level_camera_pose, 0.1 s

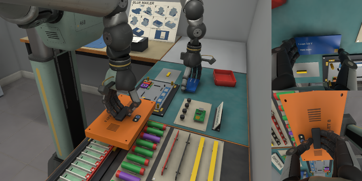R -43 372 521, 1 100 0, -91 1 41, 18, tips 0 -19 145, 23 17 146, 0 18 146, -23 18 146. L 243 444 842, 0 100 0, -54 0 -84, 116, tips 0 72 145, 23 -65 147, 0 -62 146, -23 -58 146. Base. Camera 467, -1 50 86, 100 1 0
R489593380501600500409501541018t500500500i500500500m500500500r500500500 L561611460500600500446500416116t500500500i500500500m500500500r500500500 B500500500

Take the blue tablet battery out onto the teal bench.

R489593380501600500409501541003t500519492i500487495m500488496r500488496 L561612461500600501446501416101t500482504i500509502m500508501r500511501
